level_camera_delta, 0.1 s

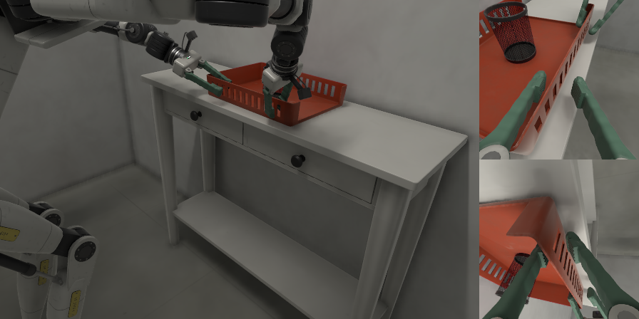R 106 362 956, -3 86 51, -77 31 -57, 22. L -49 350 1110, 83 42 -38, -48 18 -86, 40. Camera 1055, 1 48 88, 100 -2 0

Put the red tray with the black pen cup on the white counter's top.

R500500500500500500518 L500499500
